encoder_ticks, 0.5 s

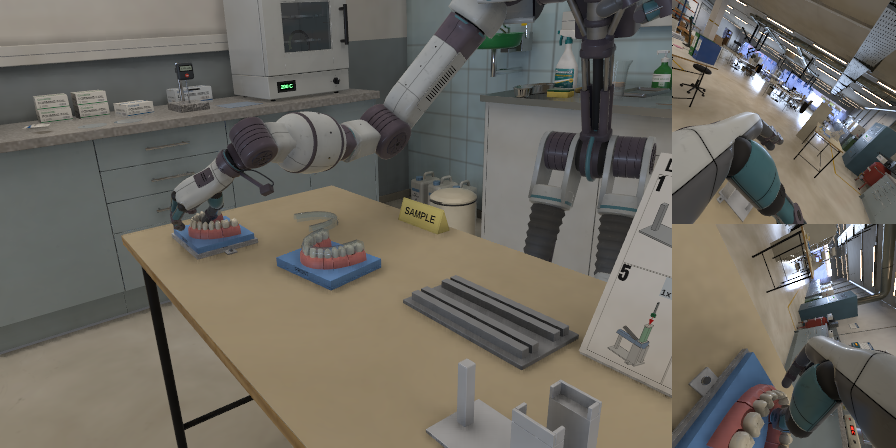R joints 39 30 -6 79 -14 -72 8, 743 -633 59, -19 -61 -77, 95 -32 2, 22, tips 22 28 153, 23 87 154, 9 54 91. L joints 40 33 0 124 45 -66 77, 715 220 463, 43 -81 -40, -89 -45 -5, 119, tips 21 13 152, 30 -130 154, 6 -130 154. Torso joints 527. Camera 1411 376 449, -71 -61 -34, -64 77 -6
2489,2394,1985,2947,1884,1227,2136,22,22,28,153,23,87,154,9,54,91,2498,2428,2046,3456,2563,1296,2924,119,21,13,152,30,-130,154,6,-130,154,527

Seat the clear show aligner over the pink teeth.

2458,2424,2015,3049,1970,1201,2066,19,22,30,153,23,85,154,9,54,91,2498,2428,2046,3455,2563,1296,2924,119,21,13,152,30,-130,154,6,-130,154,527
